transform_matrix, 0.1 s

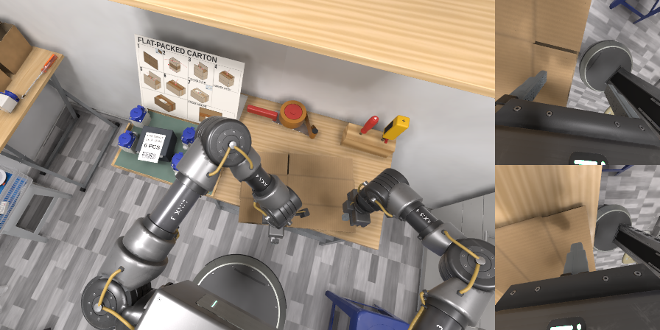R 528 -196 75, -19 2 -98, -92 -36 17, 0. L 396 17 73, -2 -6 -100, -93 -36 4, 110. Base. Camera 240 53 1046, 30 14 -94, 44 -90 1
right matrix: 0.346 -0.919 -0.190 0.528 -0.935 -0.355 0.018 -0.196 -0.084 0.171 -0.982 0.075; gripper: 0.000
left matrix: 0.362 -0.932 -0.016 0.396 -0.931 -0.360 -0.059 0.017 0.049 0.036 -0.998 0.073; gripper: 0.110
base: 0.000 0.000 0.000

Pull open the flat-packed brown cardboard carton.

right matrix: 0.346 -0.919 -0.189 0.528 -0.935 -0.355 0.017 -0.196 -0.083 0.171 -0.982 0.068
left matrix: 0.361 -0.933 -0.016 0.397 -0.931 -0.359 -0.059 0.017 0.049 0.036 -0.998 0.066
